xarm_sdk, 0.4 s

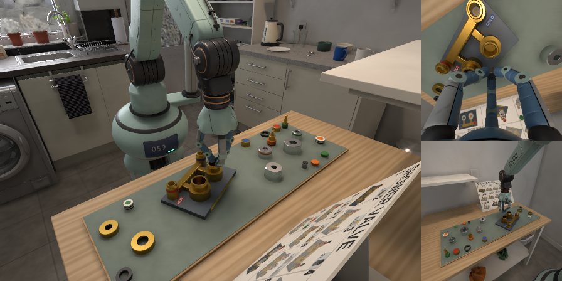R 456 41 111, 0 1 -100, 70 72 1, 10, tips 0 -13 146, 11 6 146, -11 6 146. Base. Camera 901 -203 469, -77 39 -51, 46 89 -2
arm.set_servo_cartesian([455.9, 41.2, 111.3, 179.6, -0.3, 136.0])
arm.set_gripper_position(58)
arm.move_thumb(0.0, -13.3, 145.8)
arm.move_index(10.8, 6.1, 145.9)
arm.move_middle(-11.3, 6.0, 146.0)
base.move(0.0, 0.0, 0.0)

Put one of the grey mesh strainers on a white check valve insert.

arm.set_servo_cartesian([442.9, -51.5, 109.4, 180.0, -0.2, 135.9])
arm.set_gripper_position(0)
arm.move_thumb(0.0, -6.0, 142.4)
arm.move_index(0.7, 0.4, 140.3)
arm.move_middle(-1.2, 0.2, 140.4)
base.move(0.1, 0.0, 0.0)
